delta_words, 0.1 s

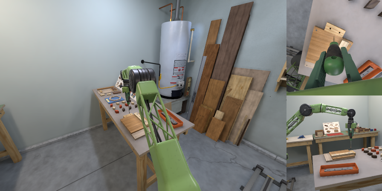R -146 458 1005, 4 100 -3, 32 1 95, 33. Base. Camera 670, 0 38 92, 100 0 0

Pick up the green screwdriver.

R right 38 up 13 near 3 ccw 14 tipleft 1 close 10 B500500500
